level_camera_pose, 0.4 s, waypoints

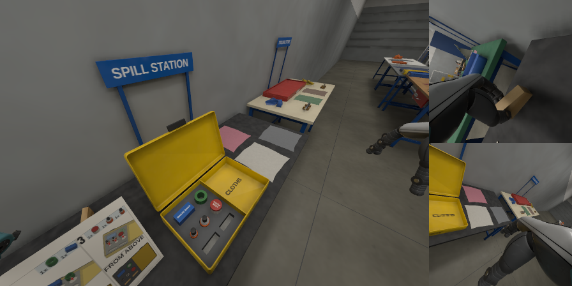R 393 232 221, 0 100 0, 17 0 99, 96, tips 15 -12 123, 21 106 124, 4 106 125. L -693 659 49, 18 96 -23, 79 0 61, 19, tips 15 -30 124, 21 -63 125, 5 -64 125. Base. Camera 700, 0 60 80, 100 0 0
R598558305500600500517500599096t500500500i500500500m500500500 L327665262518596477579500561019t500500500i500500500m500500500 B500500500

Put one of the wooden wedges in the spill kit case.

L329652265517596477579501561004t502481493i499513496m500507497
